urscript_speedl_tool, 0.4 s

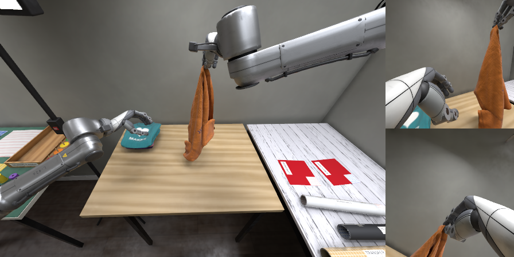R 52 151 532, -11 85 52, 0 -52 85, 0, tips 18 48 133, 26 60 136, 6 54 134, -11 52 131. L -201 394 474, 67 71 21, -8 35 -93, 39, tips 14 -23 134, 25 -78 136, 7 -78 135, -12 -79 132. Base. Camera 676, 0 65 76, 100 0 0

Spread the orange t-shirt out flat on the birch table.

speedl(in_tool([0.007, 0.015, 0.003, 0.05, -0.22, 0.29]), a=5) # right
rq_move(255) # right
set_thumb([0.000, 0.000, 0.000]) # right
set_index([0.000, 0.000, 0.000]) # right
set_middle([0.000, 0.000, 0.000]) # right
set_ring([0.000, 0.000, 0.000]) # right
speedl(in_tool([0.023, 0.017, 0.011, 0.11, 0.06, -0.19]), a=5) # left
rq_move(158) # left
set_thumb([0.000, 0.000, 0.000]) # left
set_index([0.000, 0.000, 0.000]) # left
set_middle([0.000, 0.000, 0.000]) # left
set_ring([0.000, 0.000, 0.000]) # left
set_base([0.000, 0.000, 0.000])
